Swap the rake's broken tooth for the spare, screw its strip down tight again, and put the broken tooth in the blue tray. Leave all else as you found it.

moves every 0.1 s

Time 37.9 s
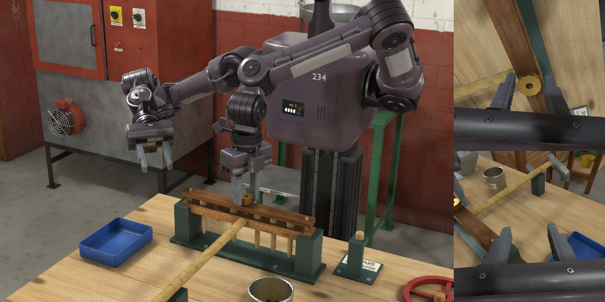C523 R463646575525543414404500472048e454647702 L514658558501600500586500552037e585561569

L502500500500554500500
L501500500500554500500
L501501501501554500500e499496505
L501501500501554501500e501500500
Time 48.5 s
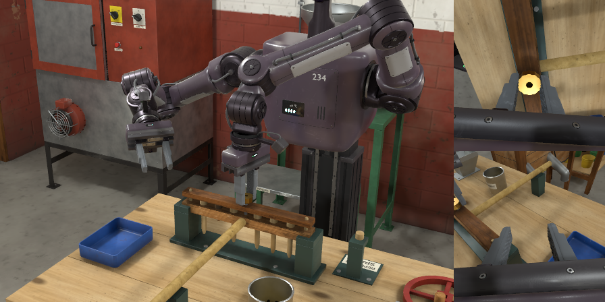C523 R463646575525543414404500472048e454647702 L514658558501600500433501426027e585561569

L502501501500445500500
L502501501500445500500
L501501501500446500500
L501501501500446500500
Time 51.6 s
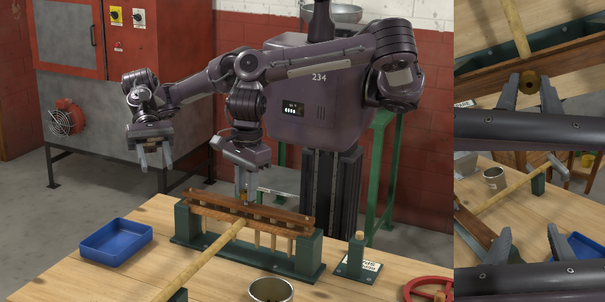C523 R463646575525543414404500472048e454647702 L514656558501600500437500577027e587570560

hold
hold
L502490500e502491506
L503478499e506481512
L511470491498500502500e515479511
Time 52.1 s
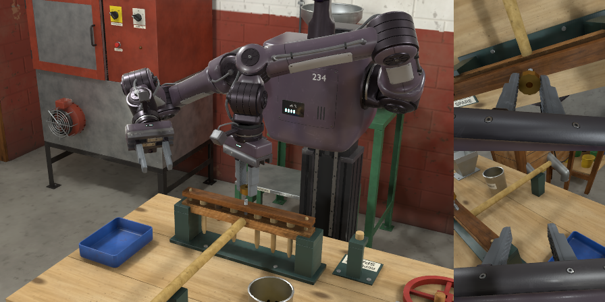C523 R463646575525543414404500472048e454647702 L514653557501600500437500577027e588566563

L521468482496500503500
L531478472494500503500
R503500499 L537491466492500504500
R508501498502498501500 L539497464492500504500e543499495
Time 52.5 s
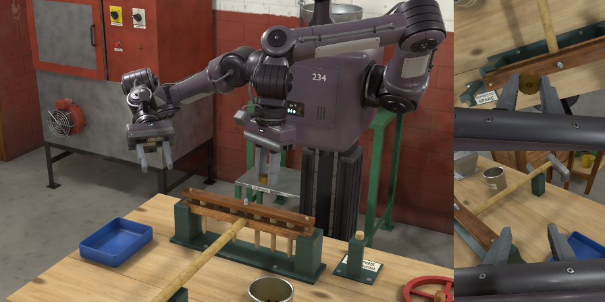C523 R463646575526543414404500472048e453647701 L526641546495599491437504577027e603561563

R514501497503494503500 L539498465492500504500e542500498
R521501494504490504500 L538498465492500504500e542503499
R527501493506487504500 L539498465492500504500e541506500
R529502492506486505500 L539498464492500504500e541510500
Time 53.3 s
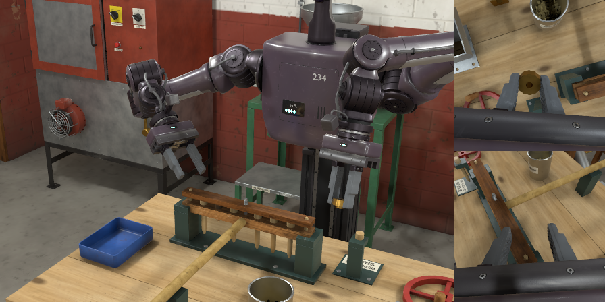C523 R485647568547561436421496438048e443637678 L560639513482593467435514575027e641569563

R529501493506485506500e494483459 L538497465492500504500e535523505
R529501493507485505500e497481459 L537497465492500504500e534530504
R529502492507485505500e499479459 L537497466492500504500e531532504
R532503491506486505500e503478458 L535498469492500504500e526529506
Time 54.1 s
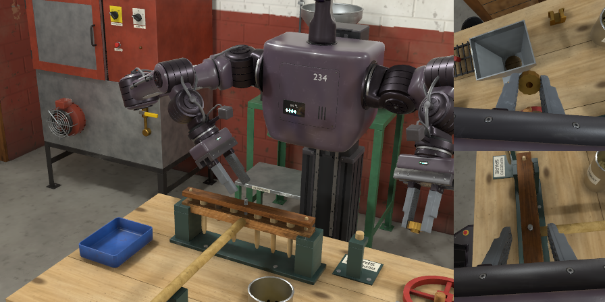C523 R511650559556576468451499413048e444620644 L587637488474583450433521571027e663590568

R513507495e504496489
R506504499500500500500e501497497
Re500499500
hold
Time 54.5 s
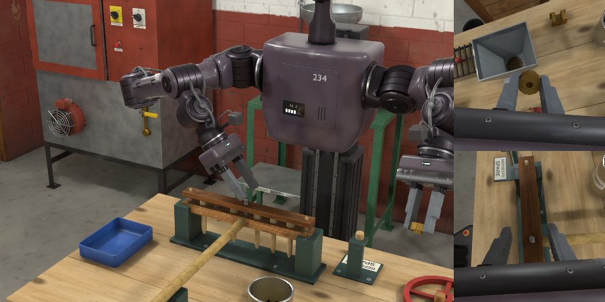C523 R516653557556577470453500412048e445619642 L587637488473582450433522571027e663591568

hold
hold
hold
R499501501 L499500502
L498499502
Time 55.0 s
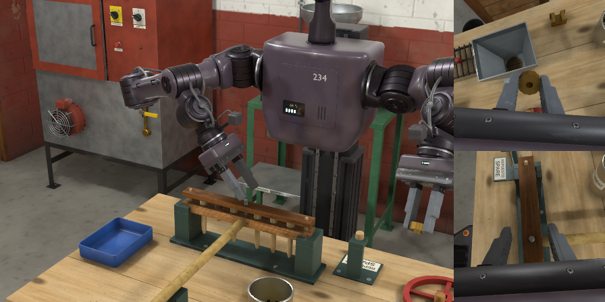C523 R516653557556577470453500412048e445619642 L587637488473582450433522571027e663590568

hold
hold
hold
R499506501e499499502
R499513501e498497505
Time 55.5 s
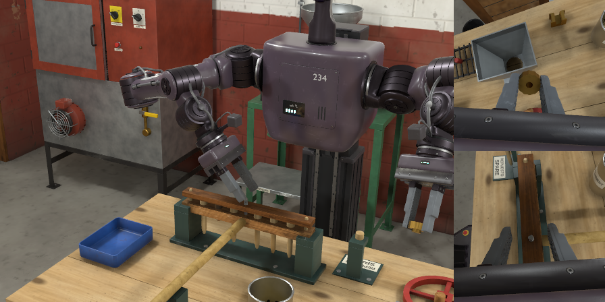C523 R515655557556577470453500412048e445619642 L587636488473582450433522571027e663590568

R500516501e498498505
R500516501e499503504
R500513501
R500508501
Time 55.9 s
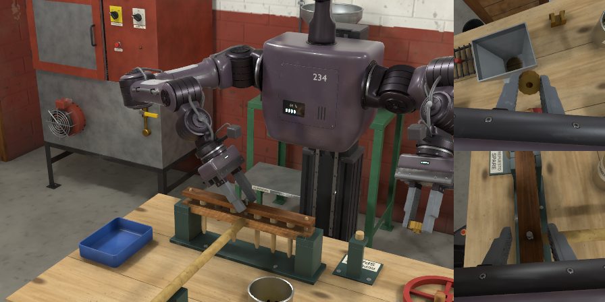C523 R515661557556577470453500412048e444619643 L587636488473582450433522571027e663590568

R500504501
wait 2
R500501502500500500460
R500501502500500500460
R500500501500500500460
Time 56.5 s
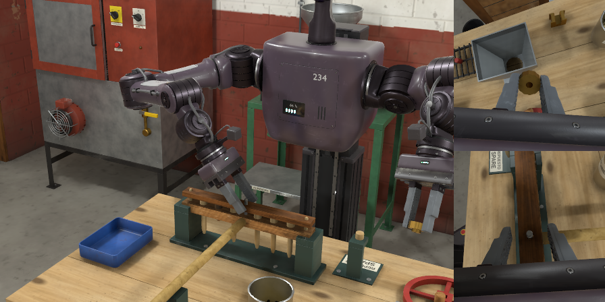C523 R515661557556577470453500412045e444620644 L587636488473582450433522571027e663590568

R500500501500500500460
R500500501500500500469
hold
hold
R500496501
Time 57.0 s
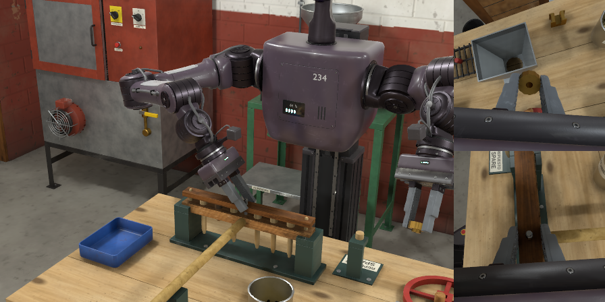C523 R515661557556577470453500412029e444620643 L587636488473582450433522571027e663590568

R500490501
R501486501
R501484501
R500486502
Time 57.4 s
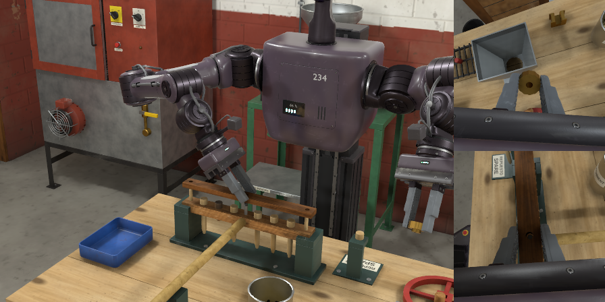C523 R515654557556577470453500412029e444617643 L587636488473582450433522571027e663590568

R499489502
R500494501
hold
R500500501
hold
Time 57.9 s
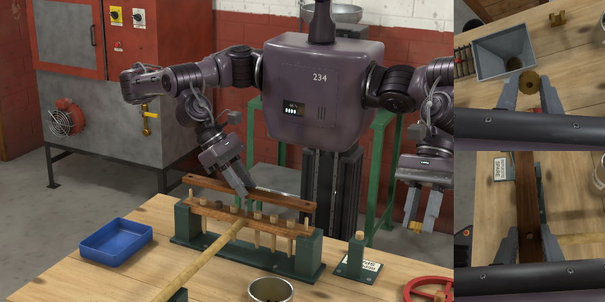C523 R515652557556577470453500412029e444616642 L587636488473582450433522571027e663590568

R500500503
R504500509
R509499518
R515498530
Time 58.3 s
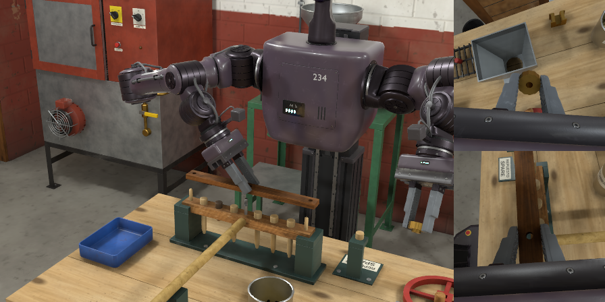C523 R518652562556577470452500412029e443616644 L587636488473582450433522571027e663590568

R520498539
R522503541
R521512538
R515528527
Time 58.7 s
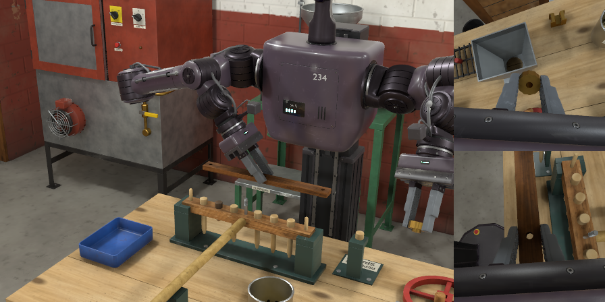C523 R527655578556577469452500412029e441619653 L587636488473582450433522571027e663590568

R507541515
R502547507
R501548503
R500546501
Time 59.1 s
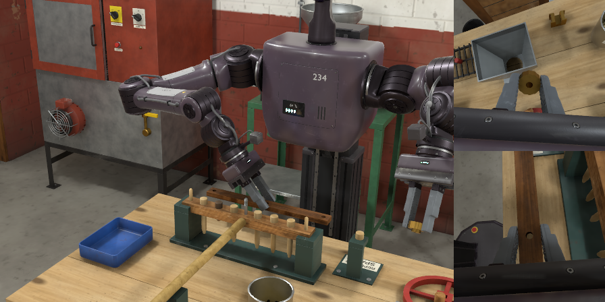C523 R528676581557577470453501412029e441628657 L587636488473582450433522571027e663590568

R500542501
R499534501
R500525502
R500517502
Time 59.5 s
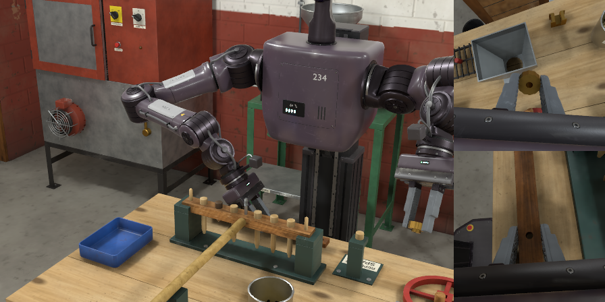C523 R528689581557577470453500412029e442634659 L587636488473582450433522571027e663590568

R500512501499500500517
hold
R500502501
hold
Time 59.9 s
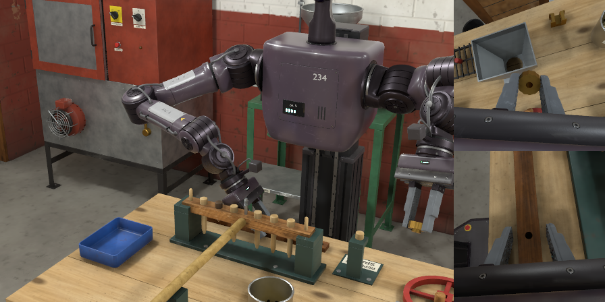C523 R528691581556577469452499412045e443635660 L587636488473582450433522571027e663590568

hold
hold
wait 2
R500490501
R500477501
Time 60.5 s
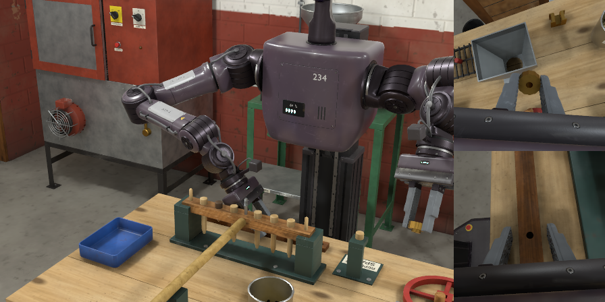C523 R528689581557576469453500412046e443635660 L587636488473582450433522571027e663590568

R500463501e496482494
R501454501
R500449500
R499448500500501500487
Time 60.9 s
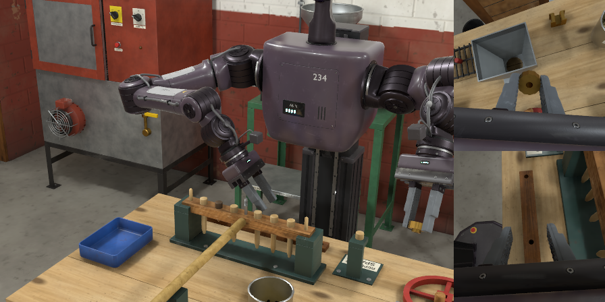C523 R528673581556577469452500412046e441626657 L587636488473582450433522571027e663590568

R494450497501503500500
R486455493501507501500
R476470487502512502500
R467487482502516502500
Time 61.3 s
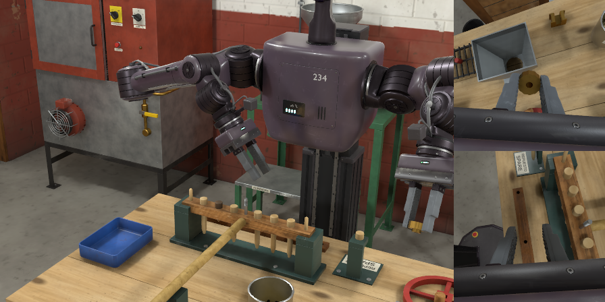C523 R524652578553578465445500416034e440618655 L587636488473582450433522571027e663590568

R463500479502517502500
R463506480502517502500
R467507482501517502500
R471507485501515503500
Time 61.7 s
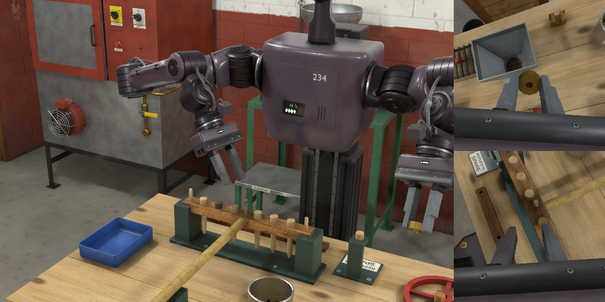C523 R506652568539580455423501436033e439617657 L587636488473582450433522571027e663590568

R479505489501510502500e500495499
R487503493501506501500e500492500
R493502498500503501500e499495501 Le499501499
hold
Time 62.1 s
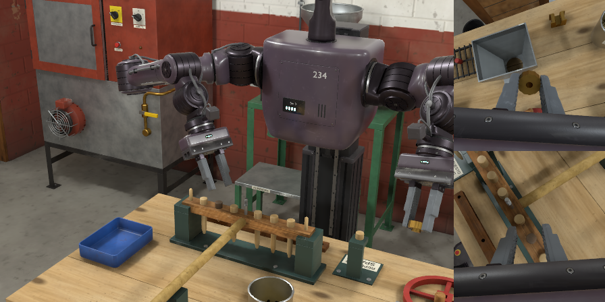C523 R499653564532582452417500444033e439614657 L587636488473582449433522571027e663590568

hold
L500499501
hold
hold
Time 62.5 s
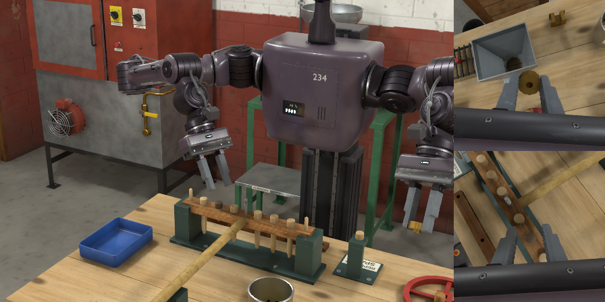C523 R499653564532582452417500444033e439614658 L587636488473582450433522571027e663591568

R500510501
R501518501500501500500
R501521501
R500520502
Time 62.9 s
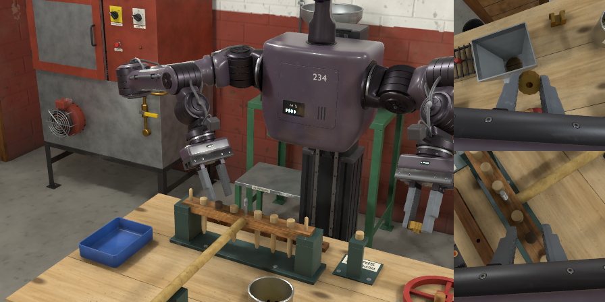C523 R500660564531582452416500445033e439617658 L587636488473582450433522571027e663591568

R500517502
R500512501
R500507501
R500503501
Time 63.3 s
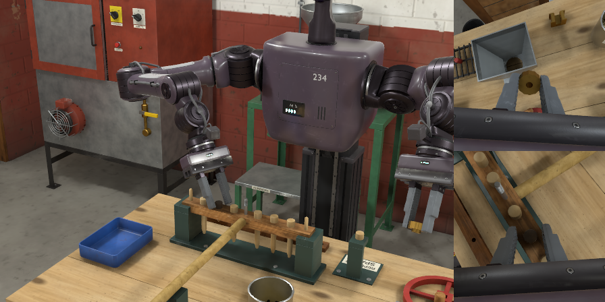C523 R499665564531582452416500445033e439619659 L587636488473582450433522571027e663591568

hold
R500501501500500500467
hold
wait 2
R500501501
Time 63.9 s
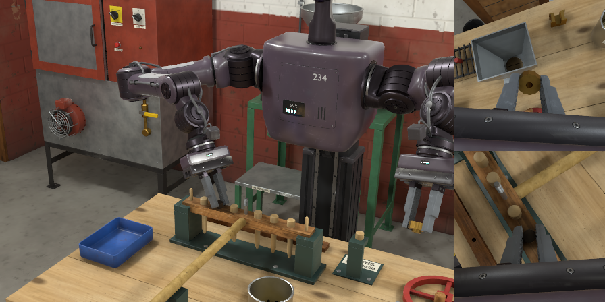C523 R499665564531582452416500445016e439619659 L587636488473582450433522571027e663591568

hold
R500500501
R500494501
R500485501
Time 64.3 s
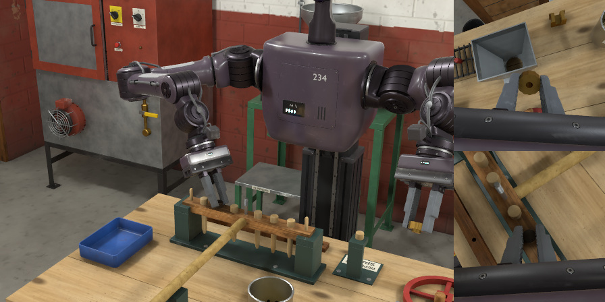C523 R499664564531582452416500445016e439619659 L587636488473582450433522571027e663591568

R501475501
R501469501
R500473501e499482495
R500481501e499482499
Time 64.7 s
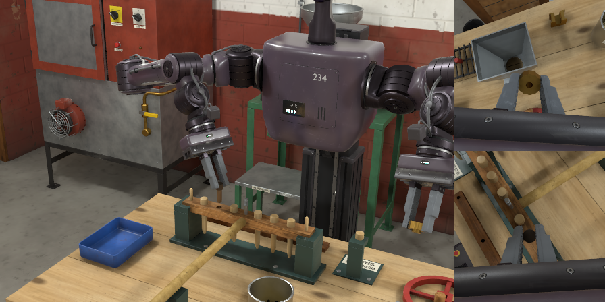C523 R499652564531582452416500445016e439613657 L587637488473582450433522571027e663591568

R500491501e500488501
R500498501e501496500
hold
hold
